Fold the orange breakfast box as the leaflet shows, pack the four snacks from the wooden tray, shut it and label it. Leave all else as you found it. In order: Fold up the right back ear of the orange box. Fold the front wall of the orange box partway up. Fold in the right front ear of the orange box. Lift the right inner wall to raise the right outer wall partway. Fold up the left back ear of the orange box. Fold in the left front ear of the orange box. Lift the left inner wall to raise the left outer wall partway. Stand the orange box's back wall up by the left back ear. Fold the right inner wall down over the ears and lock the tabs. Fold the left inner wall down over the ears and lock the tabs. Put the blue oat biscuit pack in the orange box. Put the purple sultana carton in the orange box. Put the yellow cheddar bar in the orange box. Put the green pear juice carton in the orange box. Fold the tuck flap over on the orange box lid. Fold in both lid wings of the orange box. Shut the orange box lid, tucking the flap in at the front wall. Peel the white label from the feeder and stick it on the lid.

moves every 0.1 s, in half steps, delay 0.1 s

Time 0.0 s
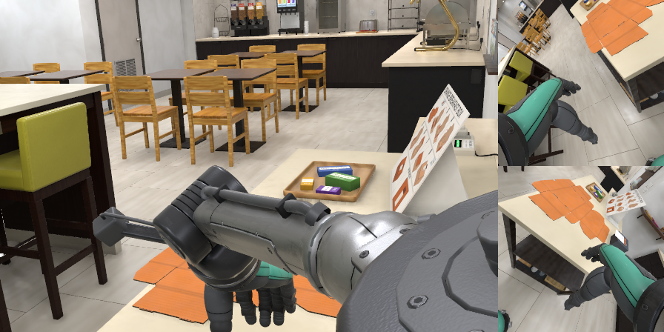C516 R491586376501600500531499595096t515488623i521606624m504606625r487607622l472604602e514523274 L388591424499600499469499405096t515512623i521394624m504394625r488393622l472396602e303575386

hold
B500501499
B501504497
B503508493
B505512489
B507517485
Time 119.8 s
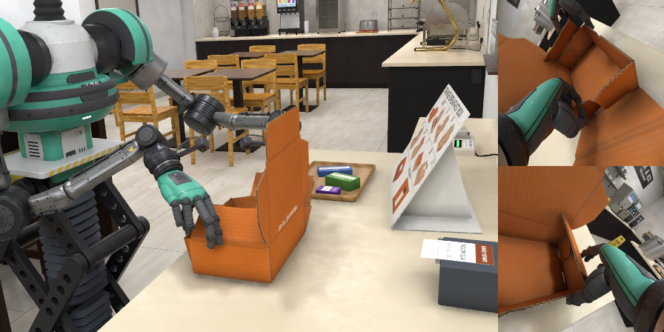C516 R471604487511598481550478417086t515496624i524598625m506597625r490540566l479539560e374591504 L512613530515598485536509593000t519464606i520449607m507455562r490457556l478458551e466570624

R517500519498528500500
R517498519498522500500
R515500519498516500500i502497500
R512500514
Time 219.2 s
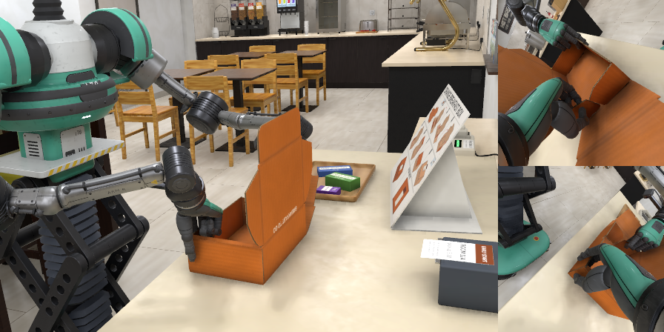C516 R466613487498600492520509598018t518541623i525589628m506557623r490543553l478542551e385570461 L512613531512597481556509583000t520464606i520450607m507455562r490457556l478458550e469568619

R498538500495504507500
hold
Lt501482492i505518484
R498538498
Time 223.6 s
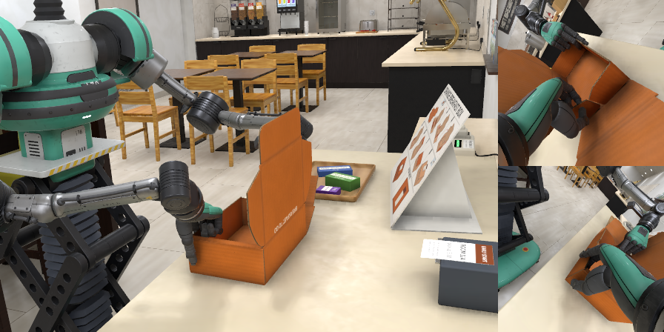C516 R467613489503599510521489597037t518528626i524599626m506559625r490543556l478540555e383572462 L512613531512597481556510582000t520464606i519450607m507455562r490457556l478458550e469568619

R496534489t501537485i499486503m500486494r500499504l500501499
R497532491t502542480i498484502m499484492r500499502l500501498
R497530491509504508500r500500501
R497526491511504508500m499489493l501501498
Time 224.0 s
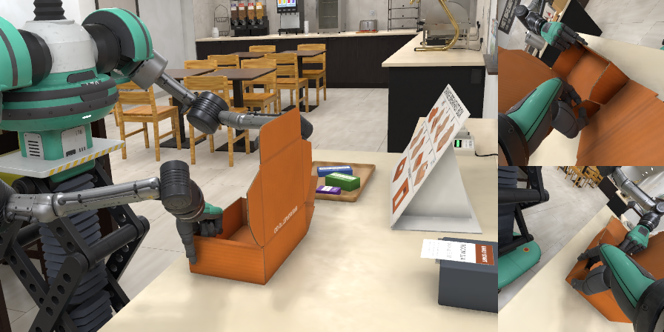C516 R467613489502600510521490597025t518529625i524587629m505552622r490544556l478541553e383572462 L512613531512597481556510582000t520464606i519450607m507455562r490457556l478458550e469568619

Ri499494500r500499500l500501498
R499524492m501492495
hold
hold
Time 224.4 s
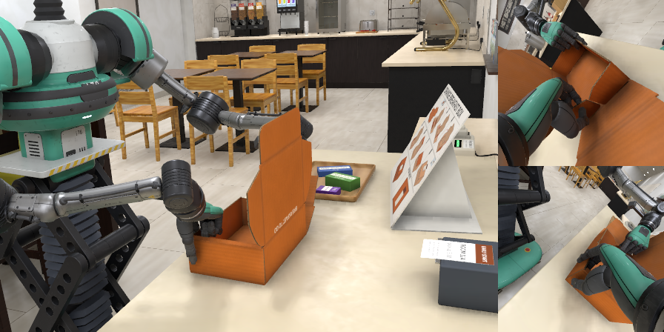C516 R467612489502600510520490597023t518530625i524584629m505551622r490544556l478542552e384571462 L512613531512597481556510582000t520464606i519450607m507455562r490457556l478458550e469568619

R499524492513506506500
hold
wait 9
R499528494t502539482i499499500m500494496
R499534494509508508500t502537483i499500500
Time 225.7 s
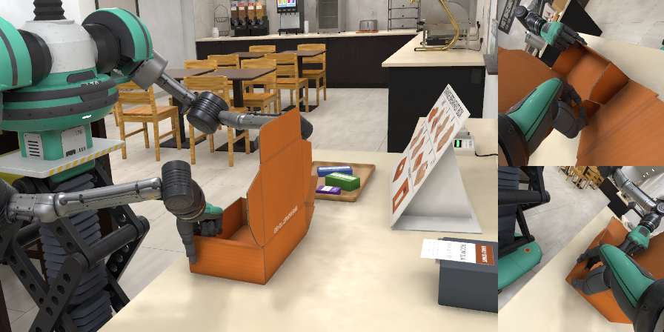C516 R467612489502599510520490597023t518529625i524584629m506551622r490544556l478542551e384572462 L512613531512597481556510582000t520464606i519450607m507455562r490457556l478458550e469568619

R497540493t501536484i499501500m500495497
R497542491509506508500t501535485
R497542491509506508500i499501500m500496497
R497542491507506509500t501534486i499501500
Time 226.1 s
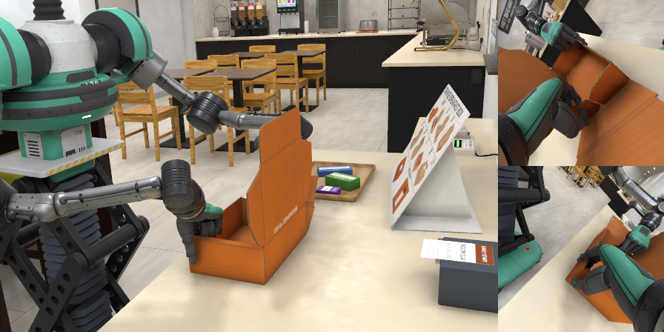C516 R467613489502600508520491598024t518529625i524585628m506551621r490544555l478542551e384571462 L512613531512597481556510582000t520464606i519450607m507455562r490457556l478458550e469568619

R497540491507506509500m499496498
R495540491505506509500 Lt502482491
R496540489505506509500t500533487i499500500
R496538489505506509500
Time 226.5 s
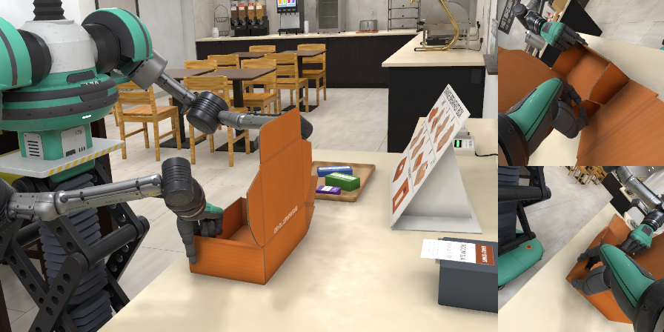C516 R467613489501600505520495598024t518530625i524587628m505552622r490544555l478542551e384571462 L512613531512597481556510582000t520464606i519450607m507455562r490457556l478458550e469568619

R496538489507506509500
R496538489507506509500
R496540489505506509500t501531487
R496540487505506509500
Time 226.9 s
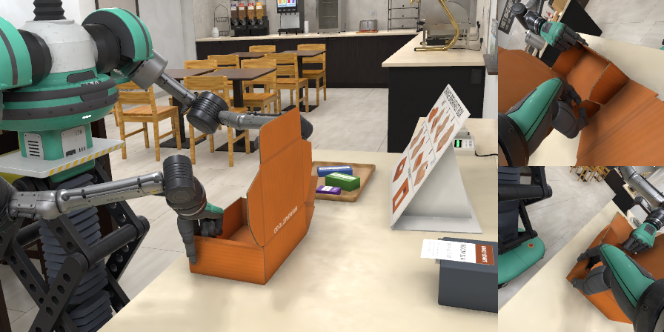C516 R467613489500600502520498598023t518531625i524587628m505552621r490544555l478542551e384571462 L512613531512597481556510582000t520464606i519450607m507455562r490457556l478458550e469568619

R496538487505506509500
R496538487505506509500
hold
hold
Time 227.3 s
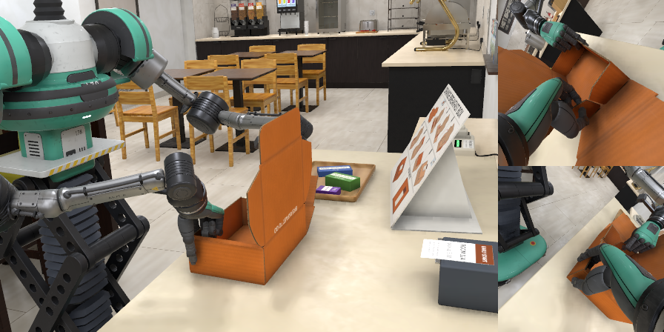C516 R467613488499600500520501598022t518532624i524587628m505552621r490544554l478542551e385571462 L512613531512597481556510582000t520464606i519450607m507455562r490457556l478458550e469568619

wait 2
R496538487t500528489i499501500m500497499
R496540489507508507500t500526490i499502500m500498499
R496542489505508507500t500525491i499502500
R495542491503508509500t500524492i499502500m501499500
hold
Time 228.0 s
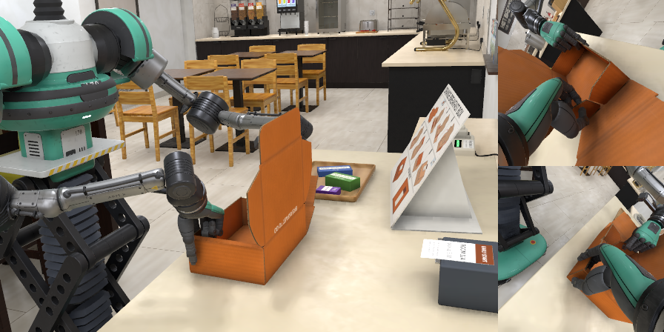C516 R467614488500600498521502598024t518532624i525590628m505552621r490543554l478542551e384571462 L512613531512597481556510582000t520464606i519450607m507455562r490457556l478458550e469568619

R495542491505508509500t499523492
R495540491503506509500i498499500
R495540491503506509500t499522492
R495540491503506509500
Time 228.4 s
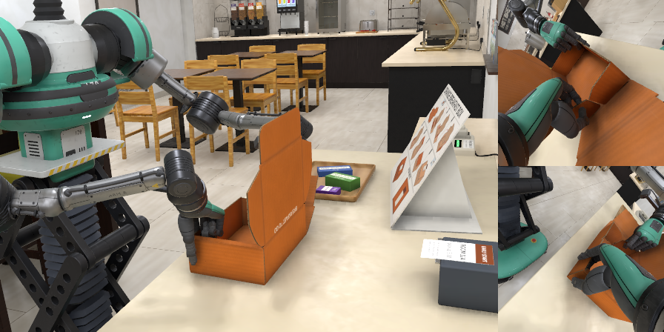C516 R467614488499600495522505597025t518533624i525592628m506553622r490543554l478542551e385570461 L512613531512597481556510582000t520464606i519450607m507455562r490457556l478458550e469568619

R495542491503506509500
R495540491501504508500
R496540489501504508500
R496540489501506508500
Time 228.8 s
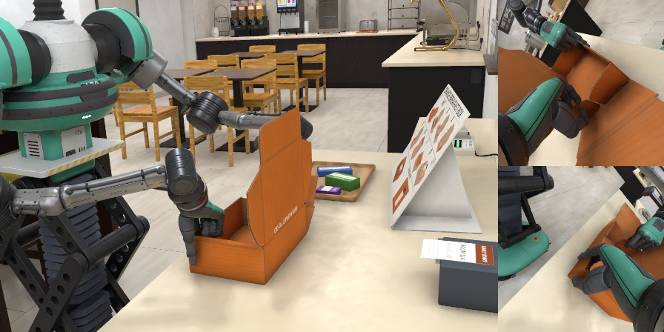C516 R467614488498600492522508597024t518533624i525592628m506553622r490543553l478542551e385570461 L512613531512597481556510582000t520464606i519450607m507455562r490457556l478458550e469568619

R496540489501506508500
R496540489501506508500
R496540489501504508500
hold
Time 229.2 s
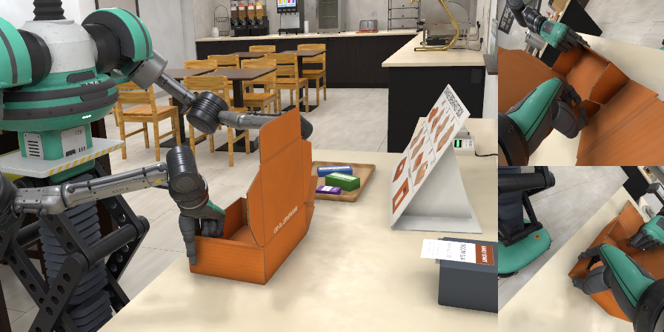C516 R467614488497599489522511597024t518534624i525592628m506553622r490543553l478542551e386570461 L512613531512597481556510582000t520464606i519450607m507455562r490457556l478458550e469568619

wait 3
R497532491t499517494i499500500m500499500
R497526493505506505500t499516495i499501500m499500500
R499518496t499515495
R499510496508504503500t499514496i498501500
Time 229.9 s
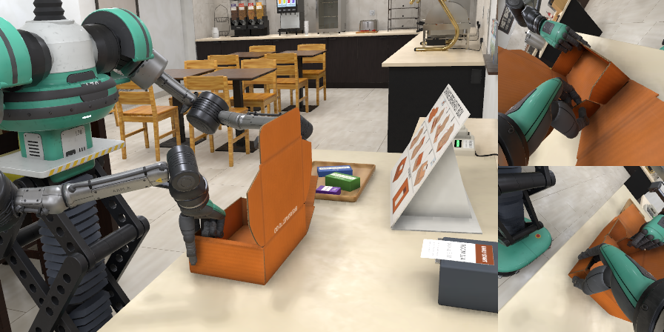C516 R467614488496599489522512597025t517534624i525595628m505554622r490543553l478542551e386570461 L512613531512597481556510582000t520464606i519450607m507455562r490457556l478458550e469568619

R499504494516504501500i498500500m501500500
R499500492523504498500t499513496
R498498488529504497500i499500500m500499500
R496496485533504497500
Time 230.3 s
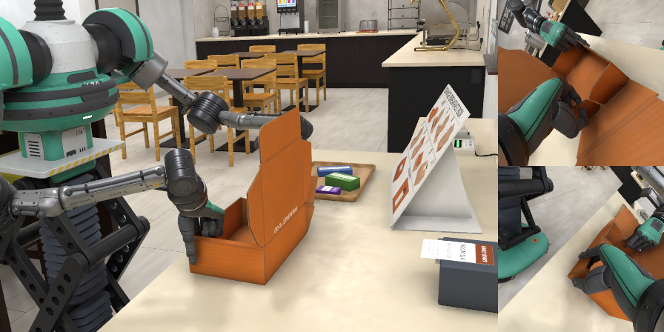C516 R467613488498600499522501597029t517532625i525596627m506556624r490544555l478542551e384571461 L512613531511597481556510582000t520464606i519450606m507455562r490457556l478458550e469568619

R495494483533504495500
R496496485529504497500
R497502491521504497500i499500500m500496498
R499510496t501513496m500495497
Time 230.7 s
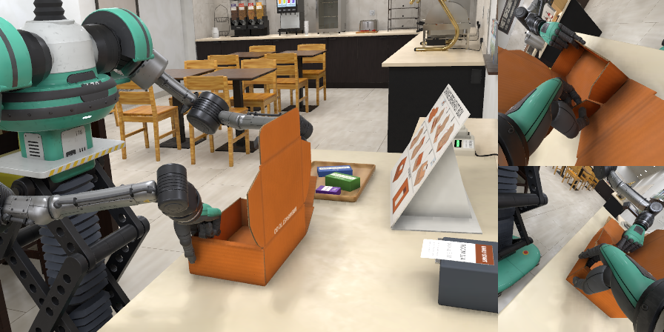C516 R466611486502599516523484596028t516533624i524596627m506557625r490544556l478542551e382572462 L512613530511598481556509582000t520464606i519450606m507455562r490457556l478458550e469568619

R499518496
R499524496
R499530496
R499536496t500514496m500498499
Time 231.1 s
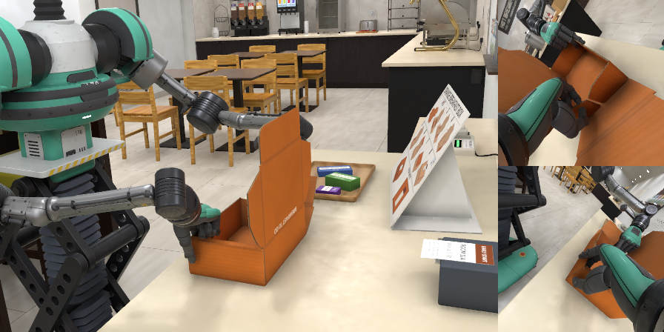C516 R467612487504598517522483596029t517533625i524596627m506557624r490544555l478542551e381572462 L512613530512597481556509582000t520464606i519450607m507455562r490457556l478458550e469568619

R497542495
R497548495 Lt503482491i504517485
R497550495
R497552495
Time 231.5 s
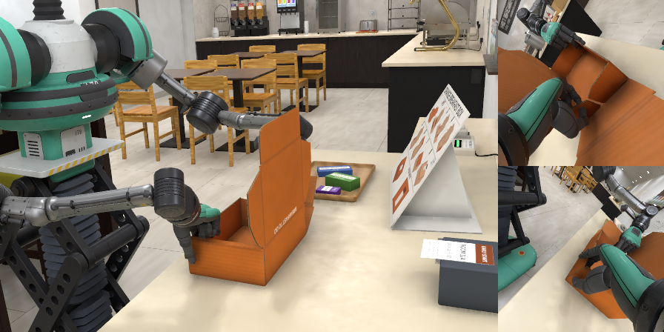C516 R467612487506599516522483596029t518532625i524596627m506557624r490544555l478542551e381572462 L512613531512597481556509582000t520464606i520450607m507455562r490457556l478458550e469568619

hold
hold
hold
R497544495t499521493i499496501m500494498
R496536497t500526490i499493501m500492496
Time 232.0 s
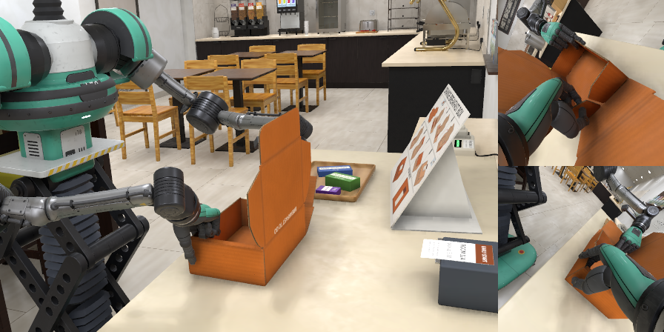C516 R467612487506599515522484596029t518533625i524596627m506557624r490544555l478542551e381572462 L512613531512597481556510582000t520464606i520450607m507455562r490457556l478458550e469568619

R496526497t500526489i499493501m499491496
R498518498509502510500
R498508500
R500500500
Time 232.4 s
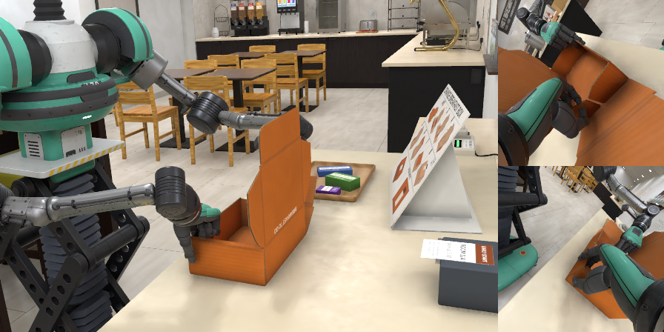C516 R467612486503599516522484596024t517534624i524590628m505555623r490544555l478542551e382572462 L512613530512597481556509582000t520464606i520450606m507455562r490457556l478458550e469568619

R498496498511504504500
R497494493516504501500m500494497
R496494489518502499500i499498500
R496494487518502499500t501523491m500492495
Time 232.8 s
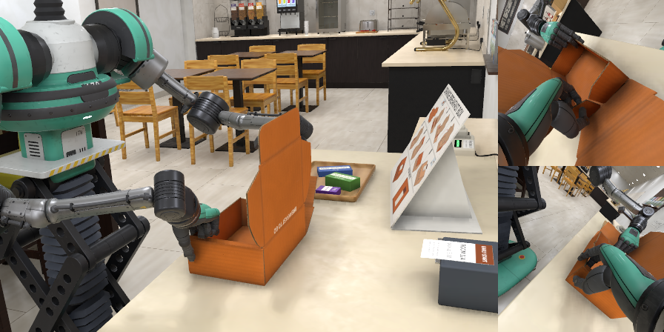C516 R466610486504597523522477595021t517538623i524590628m505556625r490544556l478542551e381572462 L512613530511598481556509582000t520464606i520450606m507455562r490457556l478458550e469568619

R496498489514502500500t501520492i499498500m500489494
R495498491510502500500m500488493
hold
Rm499487492
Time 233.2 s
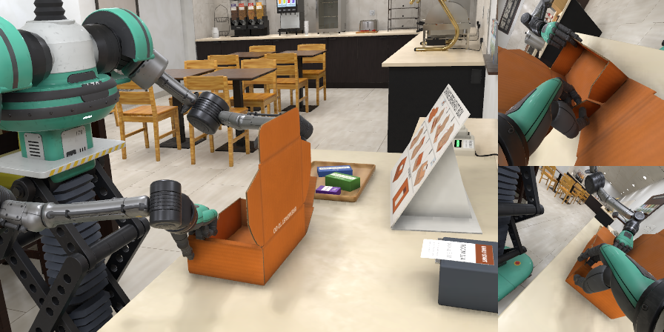C516 R465610485505596529522471593019t517539623i524589628m506557625r490544557l478542551e381572462 L512613530511597481556510582000t520464606i520450606m507455562r490457556l478458550e469568619

R499500496504502503500
hold
hold
R501502496
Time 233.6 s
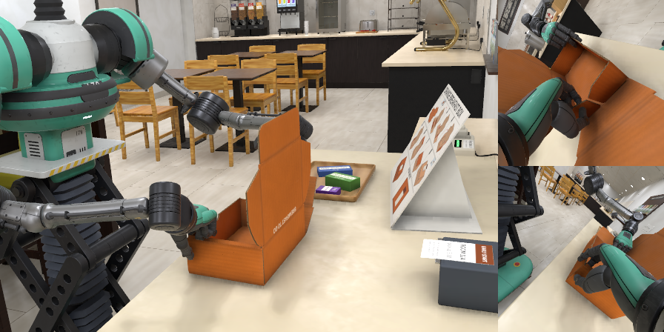C516 R465610485504595530522470593019t516539623i524588628m504557625r490544557l478542551e381572462 L512613530511597481556510582000t520464606i520450606m507455562r490457556l478458550e469568619

R498506498t502517493
R498510498
R498512498
R498514500t502516494i499500500
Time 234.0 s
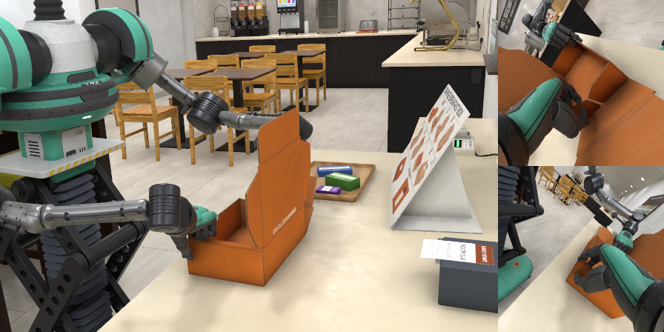C516 R465611485505595530522470593019t516539623i524588628m504557625r490544556l478542551e381573462 L512613530511597481556510582000t520464606i520450606m507455562r490457556l478458550e469568619

R498518500
R498522500
R496526499
R496528499t501518492m502492496
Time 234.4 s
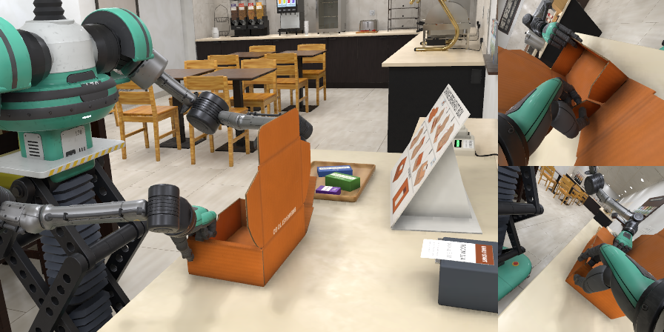C516 R465611485506595530521470593019t517539623i523589628m504557624r490544556l478542551e380573463 L512613530512597481556509582000t520464606i520450606m507455562r490457556l478458550e469568619

R496530499
hold
R496530501
hold
R496530501
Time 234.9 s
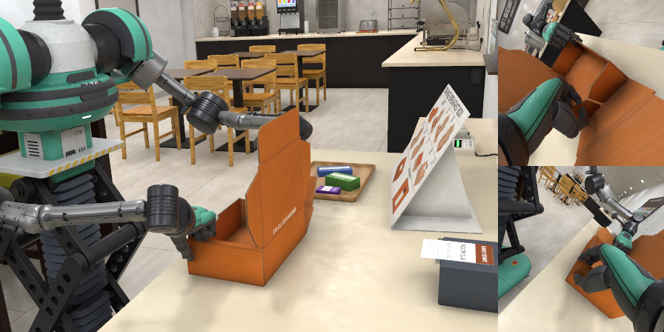C516 R465611485508595529521470593019t517540623i524589628m507557625r490544556l478542551e380573463 L512613530512597481556510582000t520464606i520450606m507455562r490457556l478458550e469568619

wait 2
R496532501
R496534501
R496538501
R494540501
R493544503
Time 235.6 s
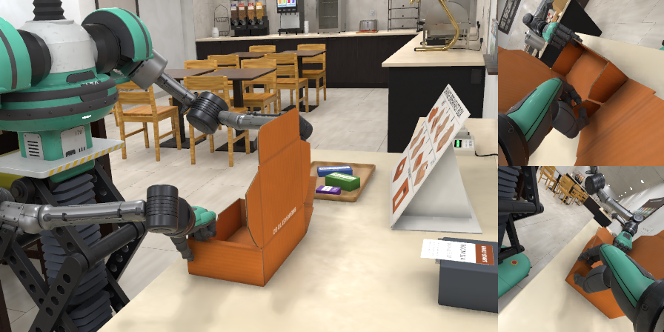C516 R465611485508595529521470593019t517540623i524590628m507557625r490544557l478542551e380573463 L512613530512597481556509582000t520464606i520450606m507455562r490457556l478458550e469568619

R493546503
R493548503
R493548503
hold
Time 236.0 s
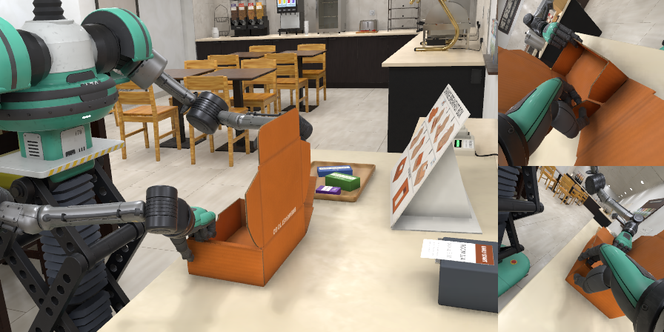C516 R465611485509595529520470593019t518540622i524590628m507557625r490544557l478542551e380573463 L512613530512597481556509582000t520464606i520450606m507455562r490457556l478458550e469568619

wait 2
R493548503500502512500
R493548503498502514500
R493548505496502513500 Lt503481490i504517486
R493548505496502513500
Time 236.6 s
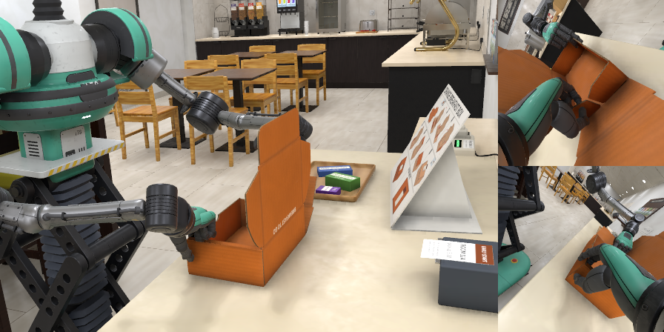C516 R465611485509596527521472594018t518540622i524590628m507557625r490544557l478542551e380573462 L512613530512597481556509582000t520464606i520450606m507455562r490457556l478458550e469568619

R493548505496502513500
R493546505493502515500
R493546505493502515500
R493546505494502513500
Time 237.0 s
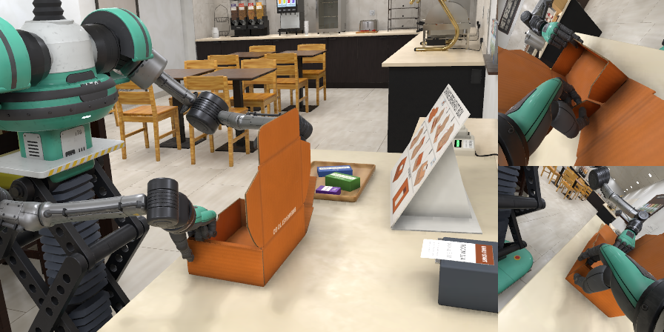C516 R465611485507597522521477595018t518540622i524590628m507557625r490544556l478542551e380572462 L512613530512597481556509582000t520464606i520450606m507455562r490457556l478458550e469568619

R493546505496502513500
R493546505496502513500
hold
hold
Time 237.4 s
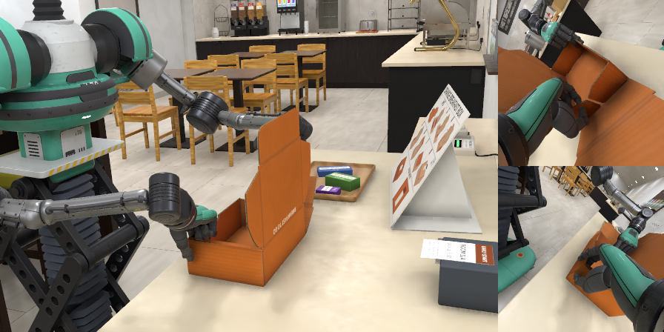C516 R466611485506598519522480596018t518540622i524590628m507557625r490544555l478542551e380572462 L512613530512597481556509582000t520464606i520450606m507455562r490457556l478458550e469568619

hold
Rt499512496i499502500m499494497
Rt499508498i499505500m499495498
Rt498505499i499505499m499497498
Rt498504499i499504499m500497499
Rt498503499i499503499m500498499
Rt498503500i499504499m500499500
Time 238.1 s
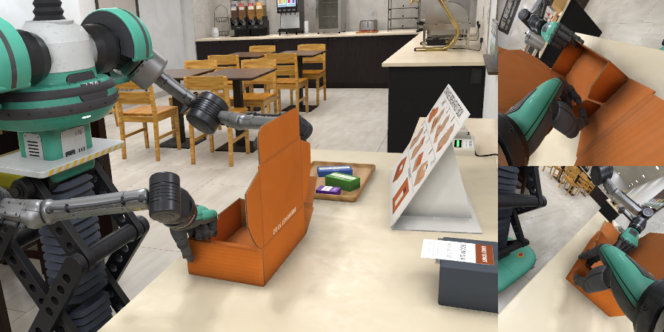C516 R466611485506598519522480595022t518539623i524594628m506557624r490543554l478542551e380572462 L512613530512597481556509582000t520464606i520450606m507455562r490457556l478458550e469568619

Rt498502500r500499503
Ri499504499l501500501
Ri499504499r500499504l501499502
Rt498502499m500499500
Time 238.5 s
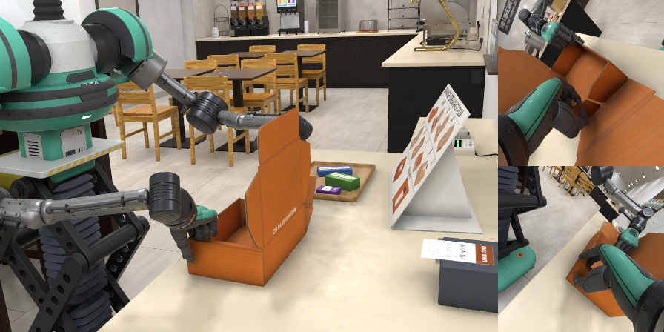C516 R466611485506598519522480595025t517537624i524596627m506558625r490543554l478541552e380572462 L512613530512597481556509582000t520464606i520450606m507455562r490457556l478458550e469568619

Rr500499505
Rl501500501
Rm500499499
Rr500499505l500500501
hold
Rr500499506 Lt502490496i502509494
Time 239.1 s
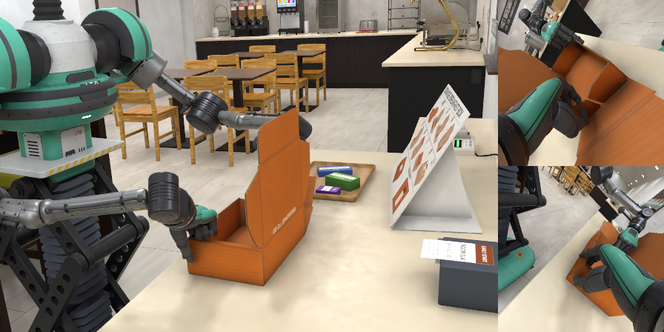C516 R465611485507598519522480595026t517537624i524599627m506558625r490543555l478541554e380572462 L512613531512597481556509582000t520464606i520450606m507455562r490457556l478458550e469568619

Rm500499500l501500501 L502512498t499500500i500501500
L502508498t500501500i500499500
L504506499t500502500i500498500
L504498499t501503500i500498500
L505494497t501503501i500497500
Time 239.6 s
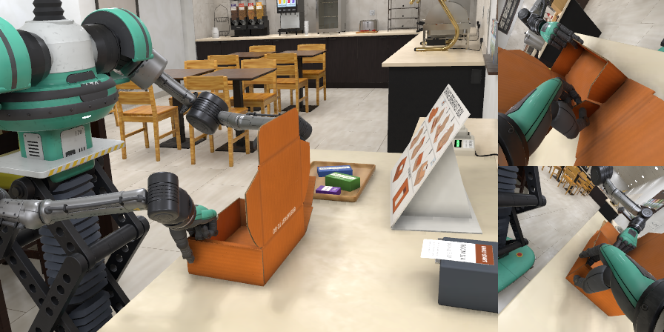C516 R465611485507598519522480595027t516537624i524599626m506558625r490543555l479541554e379572462 L511614531511598481556509582000t520466606i519448607m507455562r490457556l478458550e469568619

L505482497t499508501i498488501m500501504r500502503l500502503
L505470497t497512500i498483501m500502507r500503504l500501503
L505456497500498500500t495515501i497481501m500502507r500502507l501502506
L503448494t495514507i497482504m500500506l501501503
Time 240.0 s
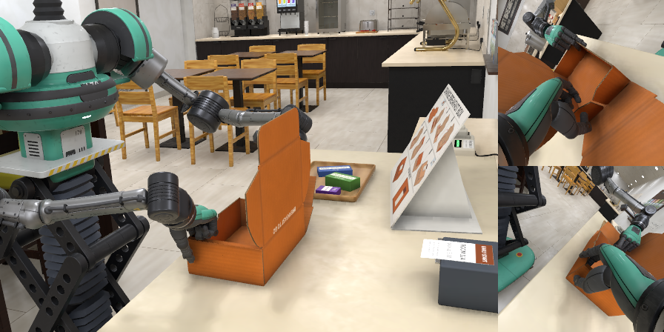C516 R466611485507598519522480595027t516537624i524599626m506559625r490543555l479541554e379572462 L512607531511597481556510582020t518479607i517430608m507457569r490460561l478460554e470567620

L496448487502496502500t496513512i498488507m500500505r500500504
L484456473503490507500t498508508i499492507r500500502l500500502
L468466452502480511500t500503501i500496504r500500502
L450478433504472513500t500500498
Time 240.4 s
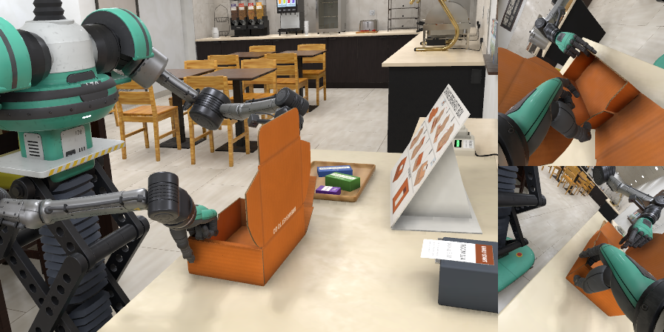C516 R466611485507598519522480595027t516537624i524599626m506559625r490543555l479541554e379572462 L508598526510598483550510586039t514491617i515417616m507457574r490460565l478460557e471566620

L444486422506468513500t501500498l500500502
L446492414506472513500
L454498411504478513500
L461502408502484511500
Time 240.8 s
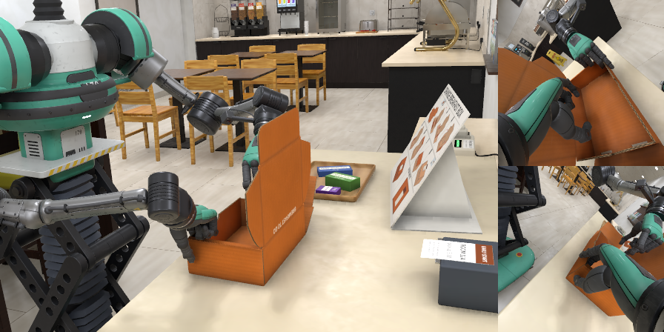C516 R466611485507598519522480595027t516537624i524599626m506559625r490543555l479541554e379572462 L496595511504599488531510594039t515491615i515416616m507457574r490460566l478460559e470568611

L467504407503488507500
L467504407503490507500
L469506410503490507500
L470508412503490507500
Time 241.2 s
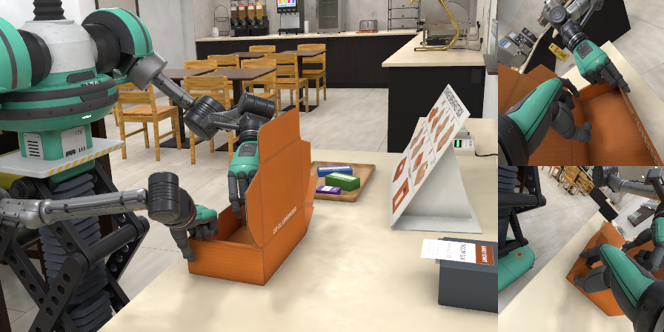C516 R466611485507598519522480595027t516537624i524599626m506559625r490543555l479541554e379572462 L489596493500600490523509597039t515491615i515416616m507457574r490460566l478460559e469568596

L476518427501492504500
L485532447
L493542468500496502500
L499546484
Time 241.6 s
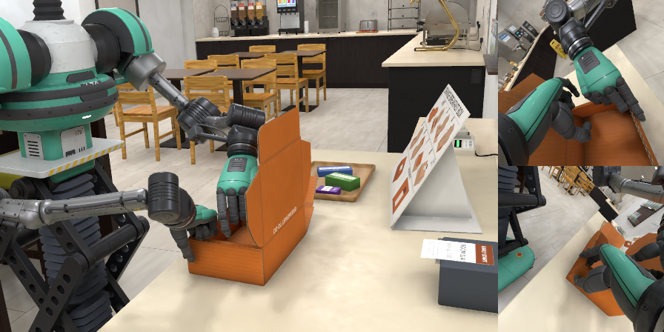C516 R466611485507598519522480595027t516538623i524599626m506559625r490543555l479541554e379572462 L484601482498600491519509598039t515491615i515416616m507457574r490460566l478460559e466567587

L501538492
hold
L505508497
hold
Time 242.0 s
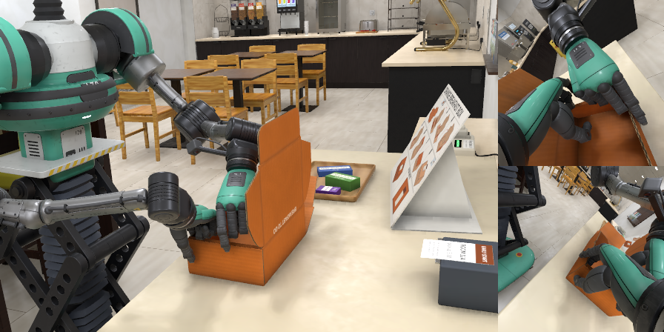C516 R466611485507598519522480595027t516538623i524599626m506559625r490543555l479541554e379572462 L484605482498600491519509598039t515491615i515416616m507457574r490460566l478460559e465568587

hold
hold
hold
L505504495
L505506495
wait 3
L505508497
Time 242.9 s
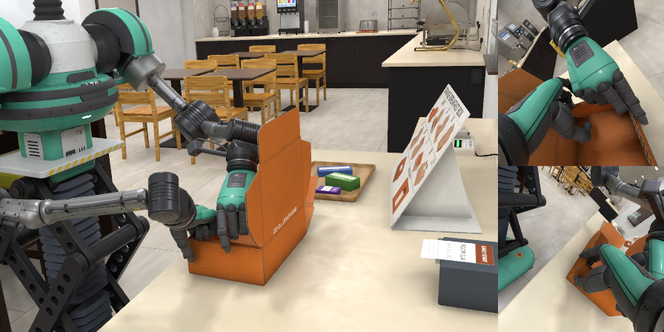C516 R466611485507598519522480595027t516538623i524599626m506559625r490543555l479541554e379572462 L484605481498600491519509598039t515491615i515416616m507457574r490460566l478460559e465568587

L506520499
L506532501
L506538501
L506536501
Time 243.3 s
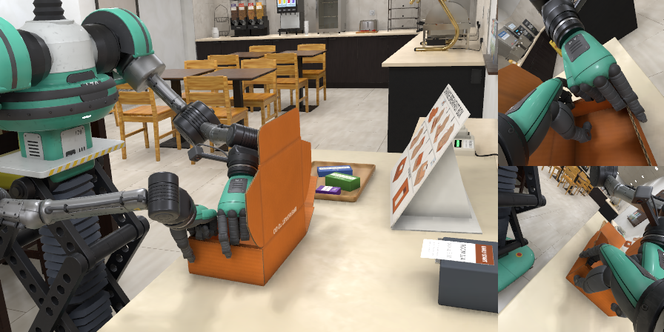C516 R466611485507598519522480595027t516538623i524599626m506559625r490543555l479541554e379572462 L484610482498600491519510598039t515491615i515416616m507457573r490460566l478460559e464569587

L506534501
L508536503504500501500m499500503
L507536505m499499504
L507538505
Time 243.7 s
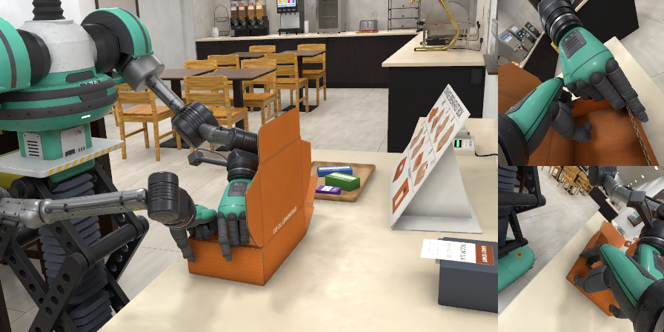C516 R466611485507598519522480595027t516538623i524599626m507559625r490543555l479541554e380572462 L484610481499599489519511598039t515491615i515416616m506456570r490460566l478460559e463570587

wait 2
Lm500499506
hold
Lm500500507
Lm500500508
hold
Lm500500509
Lm500500509
Lm500500510
